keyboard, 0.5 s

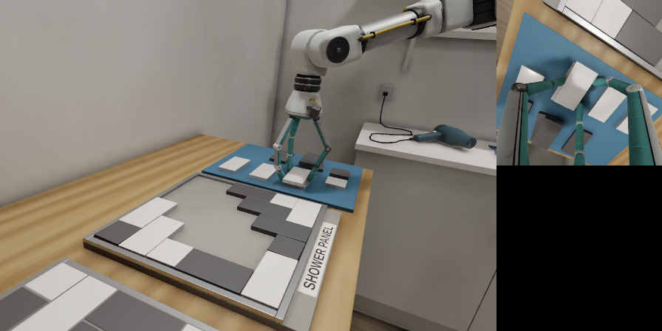R 139 273 688, 0 100 -1, -91 1 40, 62, tips 0 -39 200, 31 19 199, -31 19 199. Base. Camera 303, 3 36 93, 100 -8 0

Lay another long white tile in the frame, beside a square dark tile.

> a25 r26 s62 k1 l2 x15 index 2 -1 1 middle -1 0 0
